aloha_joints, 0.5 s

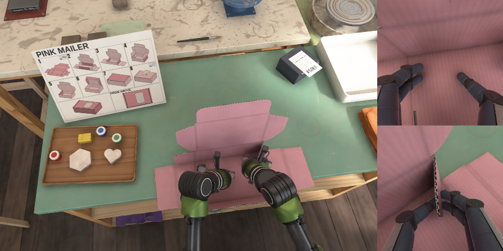R joints -21 5 109 2 -64 126, 600 -93 892, 50 -34 -80, -50 -86 5, 0, tips 0 -6 144, 12 7 146, -12 8 146. L joints -10 9 106 37 -89 85, 586 67 883, 47 -4 -88, -21 -98 -7, 60, tips 0 39 146, 12 -38 147, -12 -38 147. Torso joints 597. Base. Camera 318 165 1828, 44 -3 -90, -12 -99 -3
[-0.179, 0.154, 1.850, 0.653, -1.558, 1.489, 0.48, 0.000, 0.039, 0.146, 0.012, -0.038, 0.147, -0.012, -0.038, 0.147, -0.364, 0.094, 1.897, 0.031, -1.125, 2.207, 0.00, 0.000, -0.006, 0.144, 0.012, 0.007, 0.146, -0.012, 0.008, 0.146, 0.597, 0.000, 0.000, 0.000]

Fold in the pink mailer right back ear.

[-0.180, 0.149, 1.818, 0.648, -1.542, 1.483, 0.48, 0.000, 0.040, 0.146, 0.012, -0.038, 0.147, -0.012, -0.037, 0.148, -0.443, 0.060, 1.833, -0.190, -0.948, 2.411, 0.00, 0.000, 0.023, 0.126, 0.012, -0.015, 0.134, -0.012, -0.017, 0.133, 0.596, 0.000, 0.000, 0.000]
